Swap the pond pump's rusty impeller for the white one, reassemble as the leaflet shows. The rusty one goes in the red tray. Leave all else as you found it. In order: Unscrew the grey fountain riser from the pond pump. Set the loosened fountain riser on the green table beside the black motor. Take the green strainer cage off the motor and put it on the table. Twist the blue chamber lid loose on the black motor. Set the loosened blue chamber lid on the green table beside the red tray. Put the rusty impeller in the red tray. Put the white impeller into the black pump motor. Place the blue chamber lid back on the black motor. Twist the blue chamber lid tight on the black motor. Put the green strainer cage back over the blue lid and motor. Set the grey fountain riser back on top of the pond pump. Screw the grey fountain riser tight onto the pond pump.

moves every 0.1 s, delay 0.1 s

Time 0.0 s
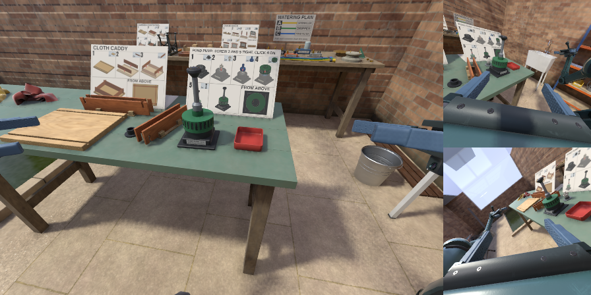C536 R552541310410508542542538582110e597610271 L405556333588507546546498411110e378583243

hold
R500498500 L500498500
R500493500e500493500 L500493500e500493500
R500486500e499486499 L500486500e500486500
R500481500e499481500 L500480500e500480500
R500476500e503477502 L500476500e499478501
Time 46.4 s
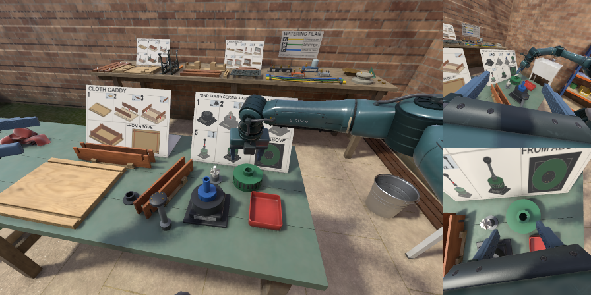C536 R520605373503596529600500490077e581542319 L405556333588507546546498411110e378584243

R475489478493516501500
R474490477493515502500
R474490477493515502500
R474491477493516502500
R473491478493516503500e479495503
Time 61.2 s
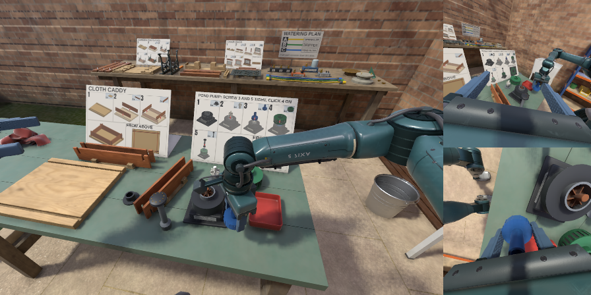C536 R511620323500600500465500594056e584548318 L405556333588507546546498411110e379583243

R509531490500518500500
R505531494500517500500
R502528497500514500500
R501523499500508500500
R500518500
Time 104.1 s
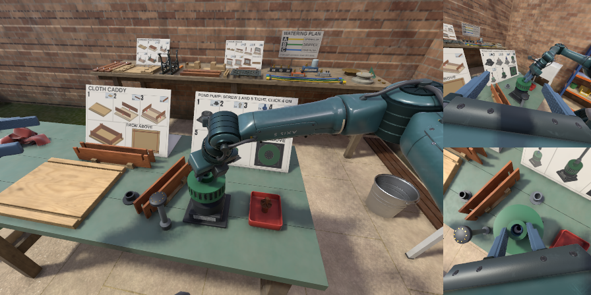C536 R491603348477590536584500554039e576539320 L405556333588507546546498411110e378583243

hold
R500508500
R500517500
R500518500
R500514500
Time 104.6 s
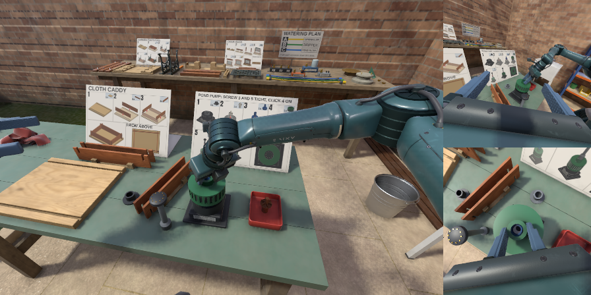C536 R491608348477590536584500554039e576542320 L405556333588507546546498411110e378583243

R500511500e498502501
R501511499
hold
R501505500
hold
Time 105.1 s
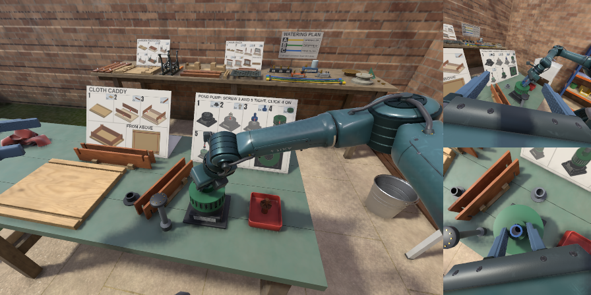C536 R490613349477590537584500554039e575544321 L405557333588507546547498412110e379584243

hold
R501502500
R501498500
hold
hold
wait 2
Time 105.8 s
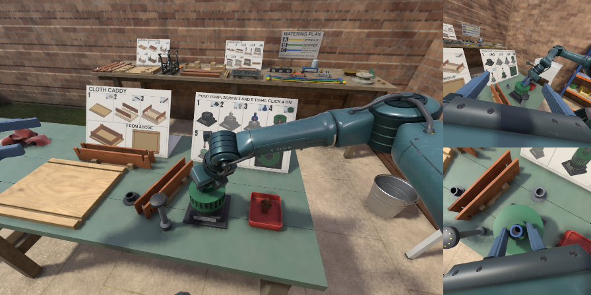C536 R491613348477590536584500554039e575543320 L405557333588507546546498411110e379584243

R501498500500499500521
hold
hold
hold
R500499500
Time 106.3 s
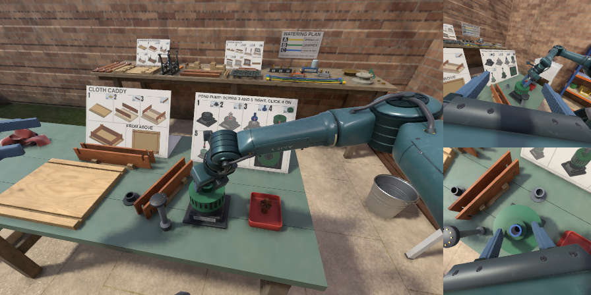C536 R491612348477590536584500554060e575543320 L405557333588507546546498411110e379584243

R500493500
R500486500
R500480500
R498477499499500500506
R491474495496497497500
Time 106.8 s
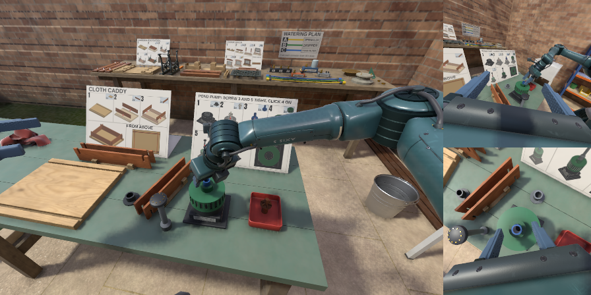C536 R490604348477590536584500555060e576539320 L405557333588507546546498411110e379584243

R483475490492494494500
R470484485489492493500
R460495480488492492500
R456500478489492491500
R457501478490491490500
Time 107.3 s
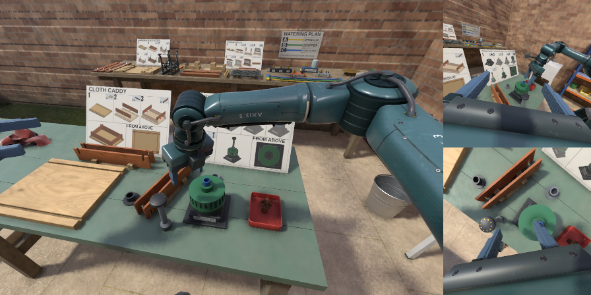C536 R474597340487598515576500566066e555536322 L405557333588507546547498412110e379584243

R461504480490491491500
R467509483491493492500
R480514489493495494500
R493515495496496496500
R499510499
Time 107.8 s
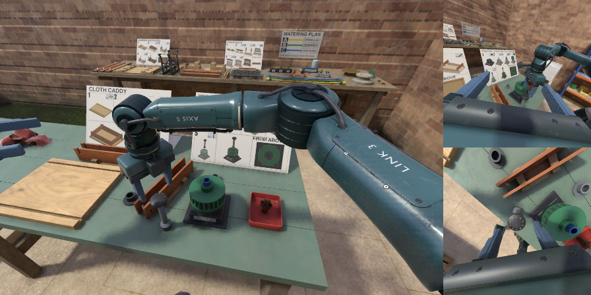C536 R460602332500600500567500575066e533540319 L405557333588507546546498411110e379584243

R500504500500499499500
hold
R500500500
R500501500
R500508500
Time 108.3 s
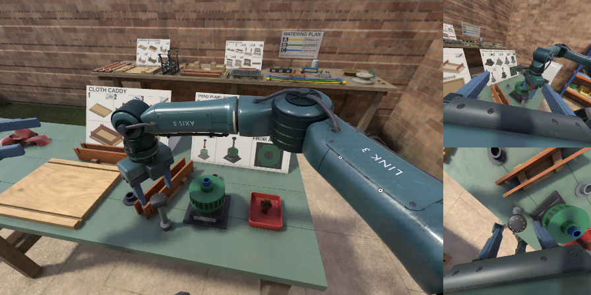C536 R459603332500600500566500575066e532541318 L405557333588507546546498411110e379584243

R500517500
R500521500
R500522500
R500519500
R500513501
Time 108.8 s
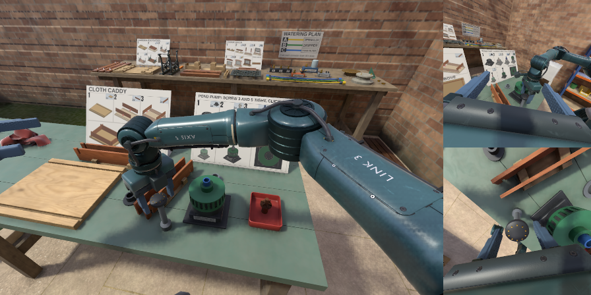C536 R459613332501600499566500575066e532546319 L405557333588507546546498411110e379584243

R500507500
hold
R500500500
R500500500500500500465
hold
hold
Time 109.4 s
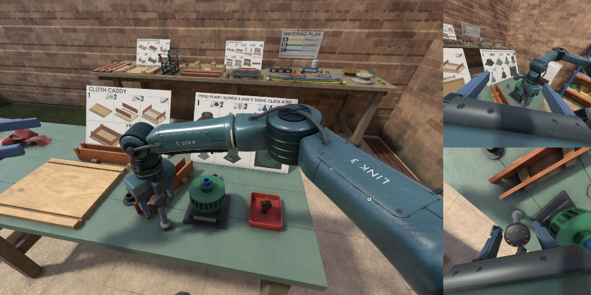C536 R459615332500600500566500575065e532547318 L405557333588507546546498411110e379584243

hold
hold
hold
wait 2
R500497500
R500491500500501500500
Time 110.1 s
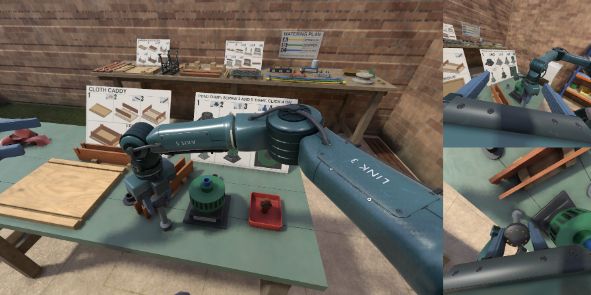C536 R459615332501600500566500575044e532547318 L405557333588507546546498411110e379584243

R501477501500503500500
R502463501500504500500
R505455503500505500500
R510453505500505500500
R518455509499506500500
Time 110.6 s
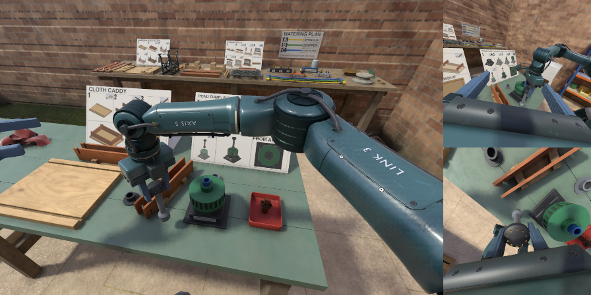C536 R461598333500600500571500570044e535537319 L405557333588507546546498411110e379584243

R525459512499506500500
R530465514500506500500
R533469516500506500500e527482500
R535470518500506499500
R536473518500505499500
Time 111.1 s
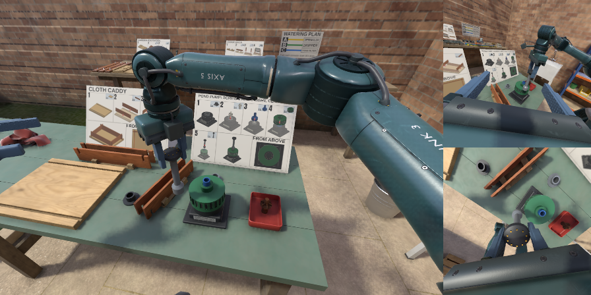C536 R476577341500600500579500562044e549526319 L405556333588507546546498411110e379584243

R534487517500505500500
R531502515500505500500
R519512509500504499500
R507515504500503500500
R501511501500501500500
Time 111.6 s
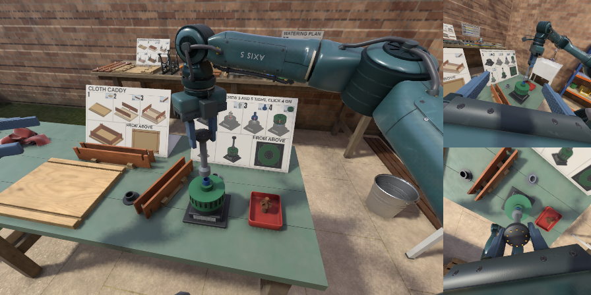C536 R491575348500600500584500555044e560527320 L405556333588507546546498411110e378584243

R500504500
hold
hold
R500504500
R500509500
R500510501
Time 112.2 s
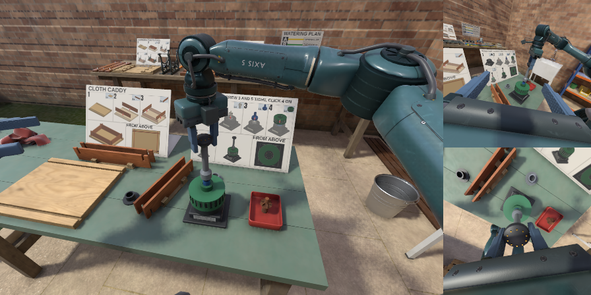C536 R491578348500600500584500554044e560528320 L405556333588507546546498411110e379584243

R499508501
hold
R500501499
hold
hold
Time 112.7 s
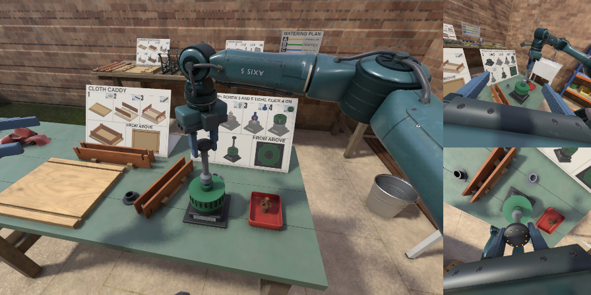C536 R491581348500600500584500554044e560529320 L405556333588507546546498411110e379584243

R500503500
R500505500
R500505500
R500504500500503500500
R500504500500515500500
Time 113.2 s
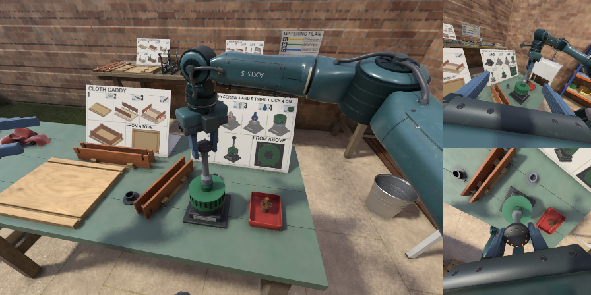C536 R491582348500600500584500554044e560530321 L405556333588507546546498411110e378584243

R500504500500530500500
R500504500500543500500
R499504500499551500500
R499503500499555500500e498492498
R500503500499555500500
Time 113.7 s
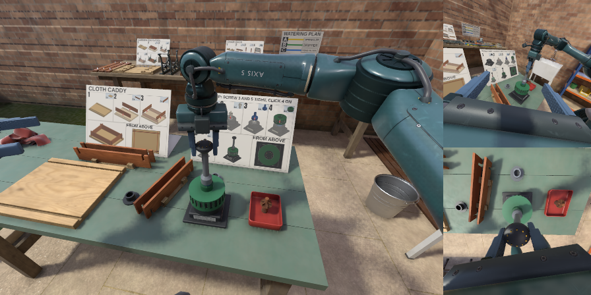C536 R491582348500600500599500486044e560527320 L405556333588507546546498411110e378584243

R500503500500555500500
R500503500500556500500
R500502501499556500500
R500502501499554500500
R500502500500548500500
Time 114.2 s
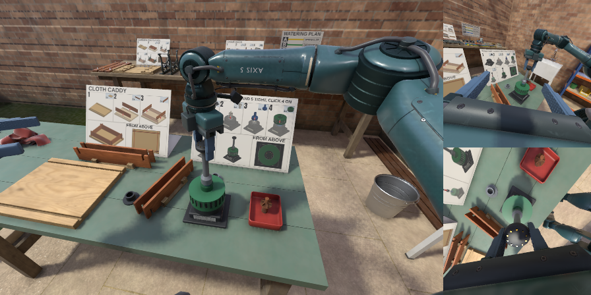C536 R490582348500600500538500408044e559524319 L405556333588507546546498411110e379584243

R500501500500538500500
R500501500499522500500
hold
hold
R500501500500500500514
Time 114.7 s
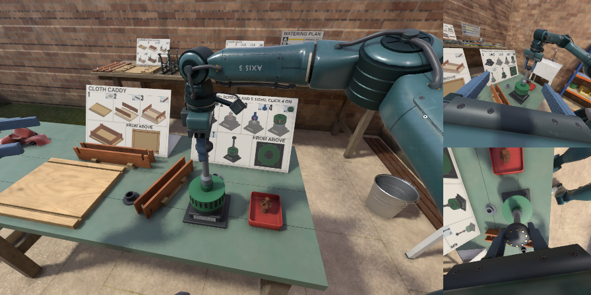C536 R490582349500600500493500400044e559522318 L405556333588507546546498411110e379584243

R500501500500501500512
hold
hold
R500500500499496500500
R500500500500479500500
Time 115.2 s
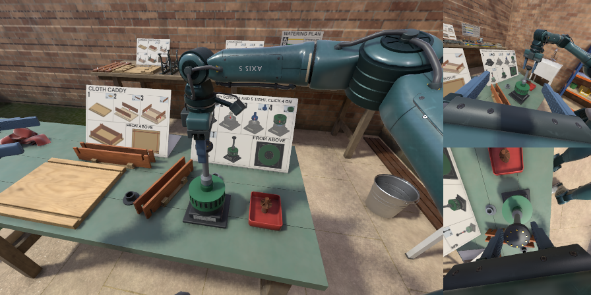C536 R490583348500600500493500400056e559523319 L405556333588507546546498411110e379584243

R500500500500461500500
R501500500500450500500
R501500500500447500500
R500500500500446500500
R500501500500445500500
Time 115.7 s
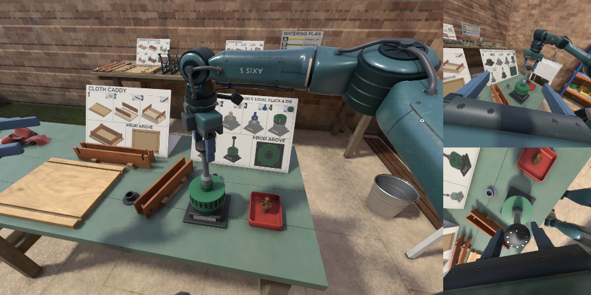C536 R491582348500600499568499426056e559526320 L405556333588507546546498411110e378584243

R500501500500445500500
R500500500500445500500
R500500500500445500500e501502500
R500500500501445500500
R500500500501445500500
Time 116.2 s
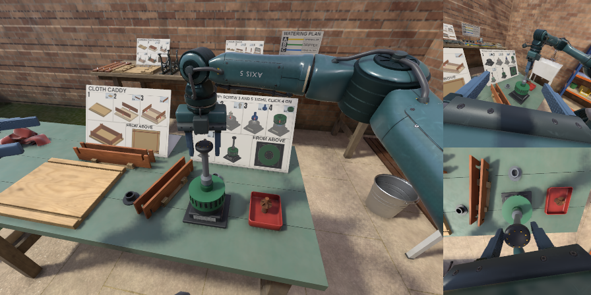C536 R491583348500600499598500522056e560529320 L405556333588507546546498411110e379584243

R500500500500445500500
R500500500499445500500
R500500500500446500500
R500500499500445501500
R501501500500445500500
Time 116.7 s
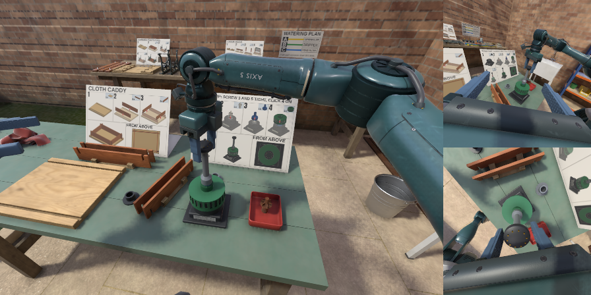C536 R491582348500600500530500595056e560532321 L405556333588507546546498411110e379584243

R500500500500445500500
R500500500500445500500
R500500500500445500500
R500500500500445500500
R500500500500445500500
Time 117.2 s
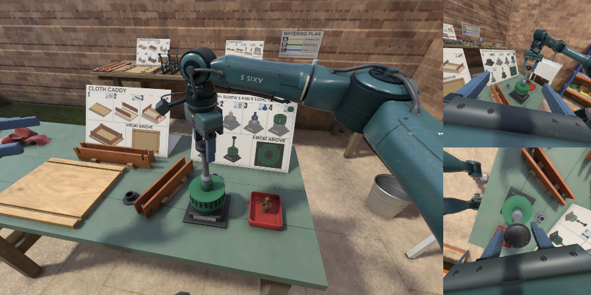C536 R491582348500600499433501574056e560535322 L405556333588507546546498411110e378584243

R500500500500445500500
R500501500500446500500
R500501500500446500500e500500500
R500500500500445500500
R500499500500445500500
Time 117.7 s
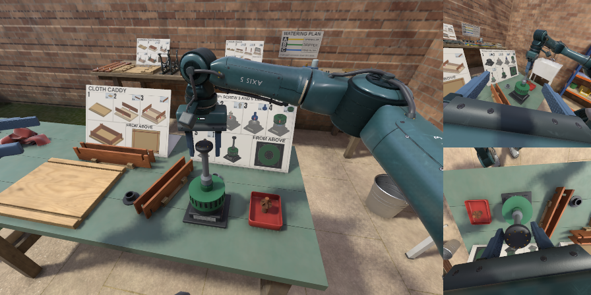C536 R491583348500600500402500479056e560536322 L405556333588507546546498411110e379584243

R500500500500448500500
R500500500500454500500
R500500499500472500500
R500500500500490500500
hold
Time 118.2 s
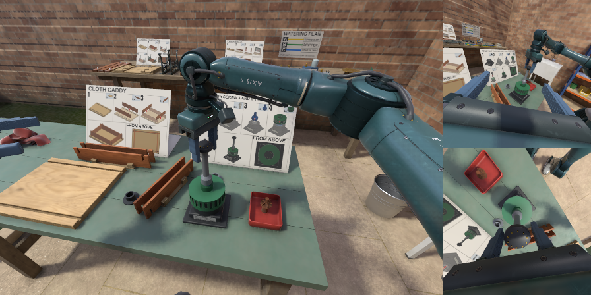C536 R491582348500600500443500418056e560537322 L405556333588507546546498411110e379584243

R500500500500500500475
hold
hold
hold
hold
